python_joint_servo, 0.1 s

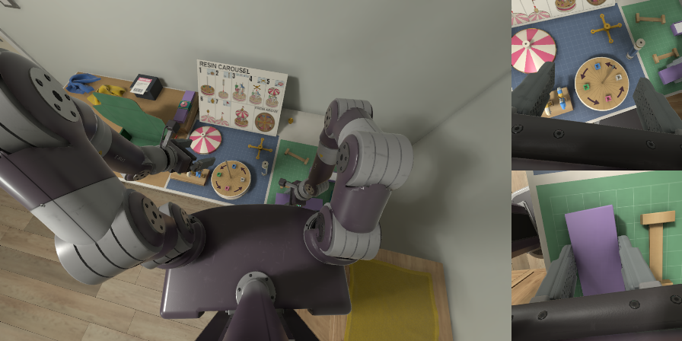R joints 7 38 66 96 139 28 -50, 254 -144 33, 6 30 -95, 98 -17 1, 50. L joints 28 -8 34 142 101 39 15, 331 174 322, 54 -42 -73, -64 -76 -3, 94. Torso joints 855. Base. Camera 2 -1 889, 42 -1 -91, -2 -100 0
right.servo_j([0.126, 0.665, 1.152, 1.683, 2.425, 0.488, -0.865])
right.gripper.move(0.050)
left.servo_j([0.484, -0.143, 0.593, 2.478, 1.759, 0.685, 0.261])
left.gripper.move(0.094)
torso.move(0.855)
base.move(0.000, 0.000, 0.000)

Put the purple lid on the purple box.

right.servo_j([0.224, 0.565, 1.106, 1.784, 2.342, 0.450, -0.861])
right.gripper.move(0.048)
left.servo_j([0.482, -0.144, 0.593, 2.478, 1.761, 0.684, 0.261])
